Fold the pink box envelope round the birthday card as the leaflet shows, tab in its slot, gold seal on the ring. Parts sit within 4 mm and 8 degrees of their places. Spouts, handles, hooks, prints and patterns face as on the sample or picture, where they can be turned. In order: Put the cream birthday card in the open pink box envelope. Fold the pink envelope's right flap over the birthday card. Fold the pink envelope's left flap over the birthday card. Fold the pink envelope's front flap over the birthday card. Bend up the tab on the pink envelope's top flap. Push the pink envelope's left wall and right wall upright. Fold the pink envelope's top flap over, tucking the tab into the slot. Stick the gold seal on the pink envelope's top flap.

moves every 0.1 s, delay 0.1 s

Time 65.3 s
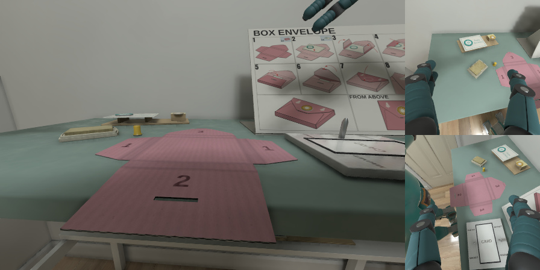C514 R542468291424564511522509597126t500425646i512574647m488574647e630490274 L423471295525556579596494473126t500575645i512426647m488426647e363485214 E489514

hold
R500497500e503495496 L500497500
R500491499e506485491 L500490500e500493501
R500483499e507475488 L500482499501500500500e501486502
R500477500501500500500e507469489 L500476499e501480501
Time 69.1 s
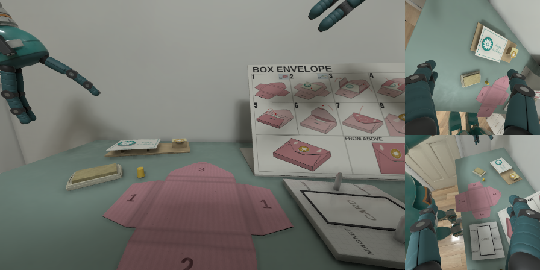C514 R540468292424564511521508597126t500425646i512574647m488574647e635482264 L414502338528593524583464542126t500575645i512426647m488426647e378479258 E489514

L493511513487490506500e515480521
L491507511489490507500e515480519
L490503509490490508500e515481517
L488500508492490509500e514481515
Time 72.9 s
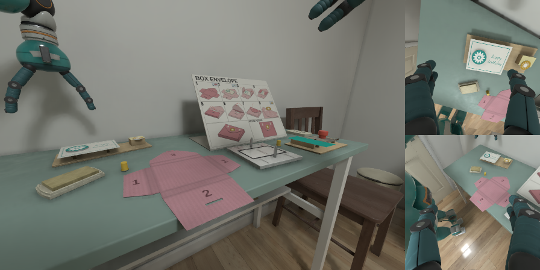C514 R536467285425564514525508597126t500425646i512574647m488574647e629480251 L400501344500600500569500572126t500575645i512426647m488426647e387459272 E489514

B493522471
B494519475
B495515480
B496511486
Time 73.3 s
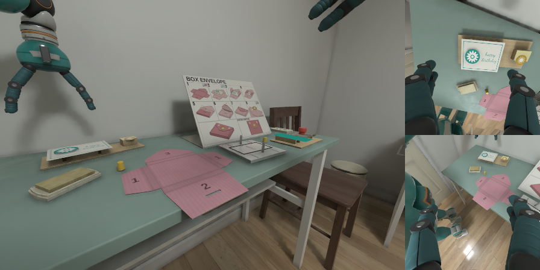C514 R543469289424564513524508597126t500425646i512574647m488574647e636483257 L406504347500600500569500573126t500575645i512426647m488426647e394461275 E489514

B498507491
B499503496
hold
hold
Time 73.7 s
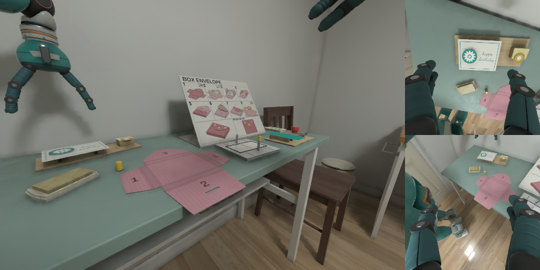C514 R539467297424564513523508597126t500425646i512574647m488574647e633481267 L403502354500600500568500573126t500575645i512426647m488426647e391459281 E489514

hold
hold
E501499
E514490
E539473
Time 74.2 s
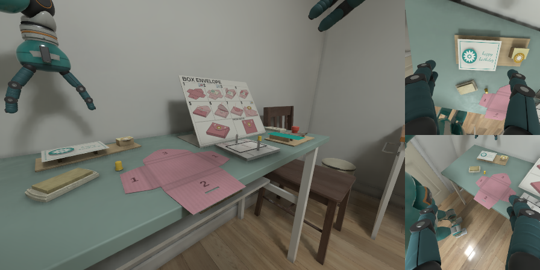C514 R539467297424564513523508597126t500425646i512574647m488574647e633481267 L403502353500600500568500573126t500575645i512426647m488426647e391459281 E489514

E565456
E575449
E561458
hold
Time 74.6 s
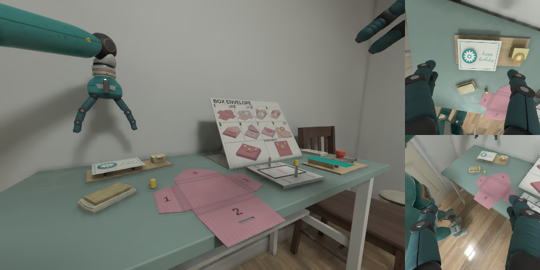C507 R556469285428564525539508592126t500425646i512574647m488574647e644483240 L430503364500600500579500561126t500575645i512426647m488426647e407461294 E504504

hold
hold
hold
hold
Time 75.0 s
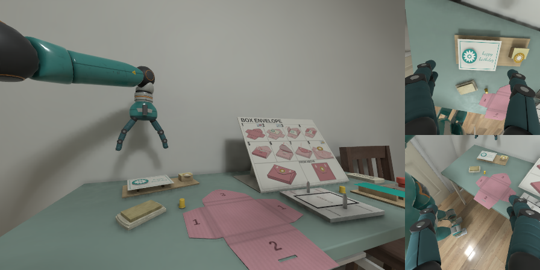C500 R561473276433564537554508584126t500425646i512574647m488574647e640486217 L450507374500600500588500547126t500575645i512426647m488426647e415465309 E509500

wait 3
R500500502501500500500
R500499506502500501500
R499498511504500501500
R499498515506500502500
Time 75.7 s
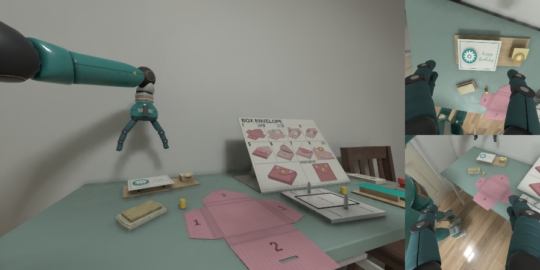C500 R561472278432562539554506584126t500425646i512574647m488574647e640487217 L450507374500600500588500547126t500575645i512426647m488426647e416465310 E509500

R499498518508501502500
R499497522510501502500
R499496526511501502500
R500496530513501502500e498508509
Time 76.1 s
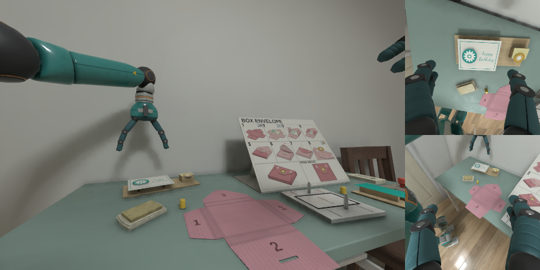C500 R560471288431554548555496584126t500425646i512574647m488574647e639488219 L450507374500600500588500547126t500575645i512426647m488426647e416465309 E509500

R500496533515501501500e497509512
R500496536517501500500
R500496538519501499500
R500497539520501498500
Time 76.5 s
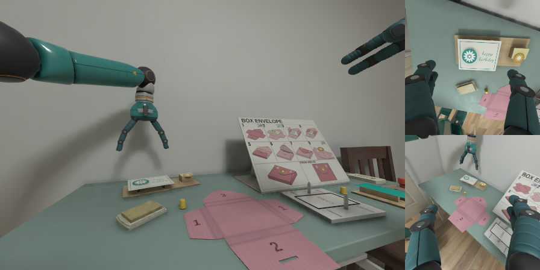C500 R561469304431541560555475580126t500425646i512574647m488574647e638492224 L450507374500600500588500547126t500575645i512426647m488426647e416465309 E509500

R499497539522502497500e496509512
R498497539523502496500e496508512
R496498538525501494500e495508514
R494499537527501492500e495509514
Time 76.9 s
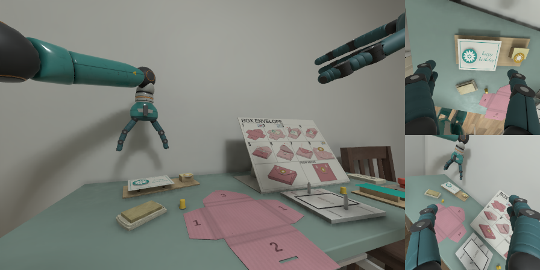C500 R560467322435522572554446565126t500425646i512574647m488574647e636495230 L450507374500600500588500547126t500575645i512426647m488426647e416465309 E509500

R491500535528501490500e494508517
R487500530529501488500e493508518
R482501526530500486500e492508518
R476502520532499484500e491506519
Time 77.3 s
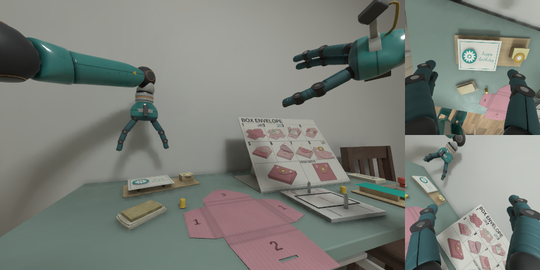C500 R555467335437503578543418538126t500425646i512574647m488574647e634498236 L450507374500600500588500547126t500575645i512426647m488426647e416465310 E509500

R471504515534498483500e491506520
R465504508537496482500
R460500500540495480500
R456497493543494479500
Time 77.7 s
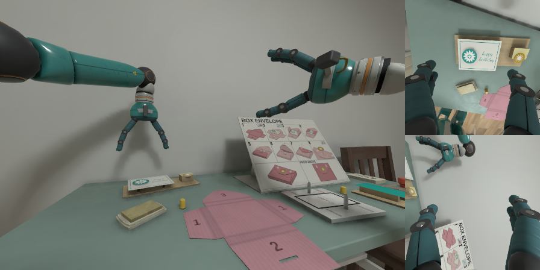C500 R539467340430478568513403481126t500425646i512574647m488574647e628501248 L450507374500600500588500547126t500575645i512426647m488426647e416465309 E509500

R455495486545493480500
R455495480547493481500e485496527
R455496475548492481500e483496527
R457500472547490481500e484490527
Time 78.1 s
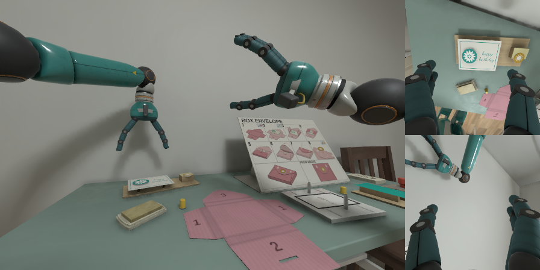C500 R520465333416464542493431428126t500425646i512574647m488574647e624500257 L450507374500600500588500547126t500575645i512426647m488426647e416465309 E509500

R459506470547489481500
R461513469547487481500
R466520471546486481500
R471529474544485481500
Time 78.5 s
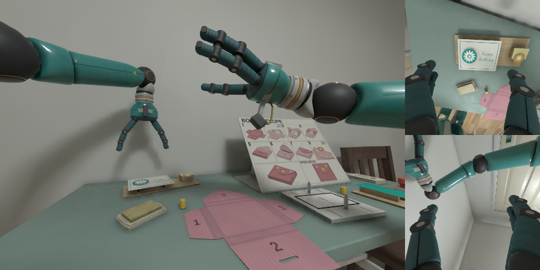C500 R500471318402479497501507400126t500425646i512574647m488574647e614493272 L450507374500600500588500547126t500575645i512426647m488426647e416465309 E509500

R477535478542484480500
R484539483540483480500
R492543489538482479500
R499544496536482478500
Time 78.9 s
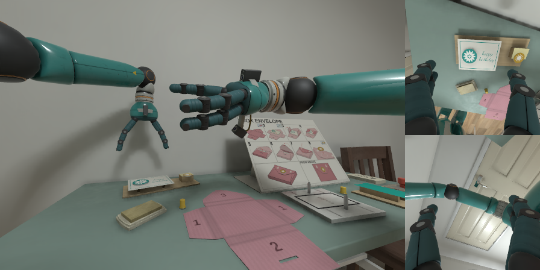C500 R492489309406520471535558427126t500425646i512574647m488574647e606484281 L450507374500600500588500547126t500575645i512426647m488426647e416465309 E509500

R506542503533482478500
R511539509530482477500
R517535514528482477500e481480512
R521530518525483477500
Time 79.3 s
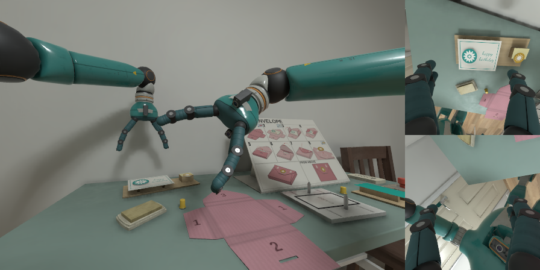C500 R497507312430564467572564472126t500425646i512574647m488574647e598474286 L450507374500600500588500547126t500575645i512426647m488426647e416465309 E509500

R524524521522485478500
R526517523520486478500
R527512523518488479500
R526507523515489480500e487485504
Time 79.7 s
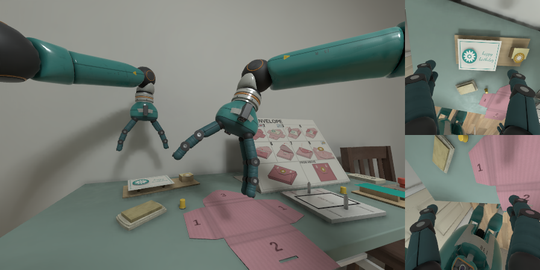C500 R509516322462590480591540506126t500425646i512574647m488574647e591465289 L450507374500600500588500547126t500575645i512426647m488426647e416465309 E509500

R525502522513491482500e488488504
R522499520511492483500
R520497518509494485500
R517495516508495488500
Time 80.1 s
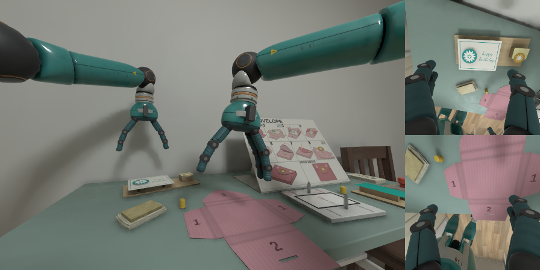C500 R520516331489599493597513523126t500425646i512574647m488574647e586459290 L450507374500600500588500547126t500575645i512426647m488426647e416465310 E509500

R514495512506496490500
R510496509505497492500
R507497506503498494500
R504498503502499497500
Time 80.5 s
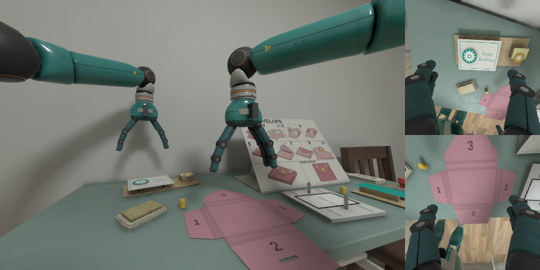C500 R525515336501600500596499528126t500425646i512574647m488574647e584456291 L450507374500600500588500547126t500575645i512426647m488426647e416465310 E509500

hold
hold
hold
hold
hold
R500500500
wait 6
Rt500498499i500502499m500502499
Rt500490494i500510495m500510495
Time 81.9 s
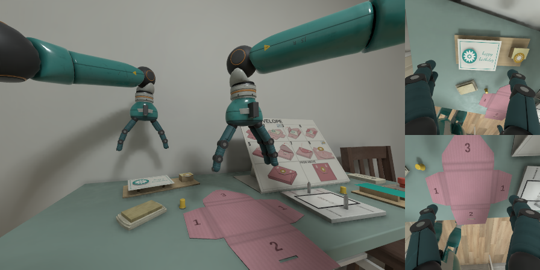C500 R526515336502600501596498528126t500425645i512574647m488574647e584456291 L450507374500600500588500547126t500575645i512426647m488426647e416465310 E509500

Rt500481487i500520488m500520488
Rt500477482i500525484m500525484
Rt500482485i500520486m500520486
hold
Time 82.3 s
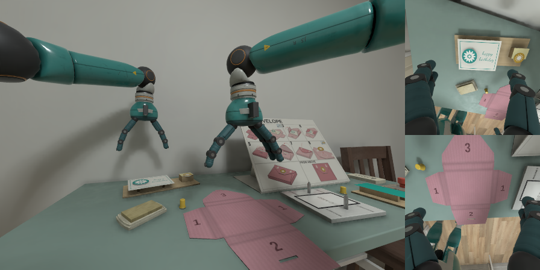C500 R526515336502600501596498528126t500402629i512598632m488598632e584456291 L450507374500600500588500547126t500575645i512426647m488426647e416465310 E509500

hold
hold
Lt500499500i500501500m500501500
R500502500 L500502500t500491500i500509500m500509500
R500505500 L499505499t500488500i500512500m500512500
